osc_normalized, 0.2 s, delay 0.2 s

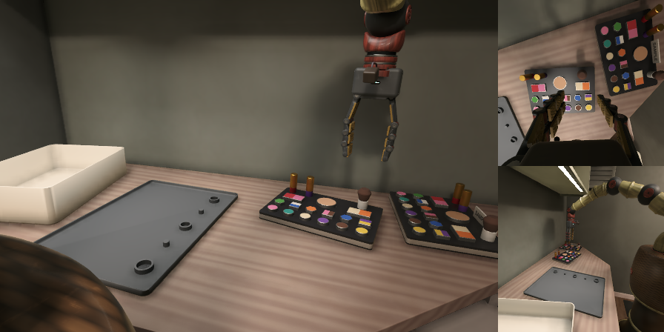R 792 -203 183, 0 0 -100, -14 -99 0, 70. Base. Camera 80 -189 350, 89 34 -31, 37 -93 2

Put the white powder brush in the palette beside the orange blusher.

done
